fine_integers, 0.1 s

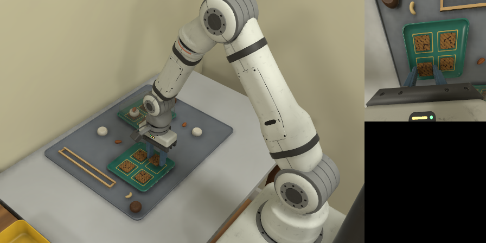R 508 -13 845, 0 1 -100, 100 3 0, 39. Base. Camera -72 684 1774, 44 -62 -65, -78 -63 7
50768,-1293,84507,-21830,-22509,-32,3916,0,0,0

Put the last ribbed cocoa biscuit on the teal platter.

50784,-1282,84283,-21856,-22540,70,3613,-6,0,0
